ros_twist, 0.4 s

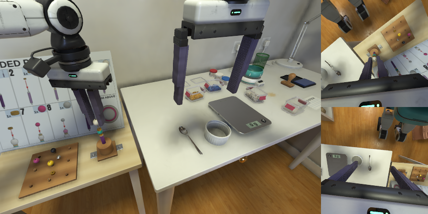R 385 -215 1022, 0 0 -100, 0 100 0, 128. L 511 48 904, 0 0 -100, 41 91 0, 18. Base. Camera 152 -28 1197, 75 -25 -61, -32 -95 0

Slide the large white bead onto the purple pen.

right_twist: {linear: {x: 0.000, y: 0.000, z: 0.000}, angular: {x: 0.00, y: 0.00, z: 0.00}}
right_gripper: {position: 0.128}
left_twist: {linear: {x: 0.000, y: 0.000, z: -0.039}, angular: {x: 0.00, y: 0.00, z: 0.00}}
left_gripper: {position: 0.013}
cmd_vel: {linear: {x: 0.000, y: 0.000}, angular: {z: 0.000}}
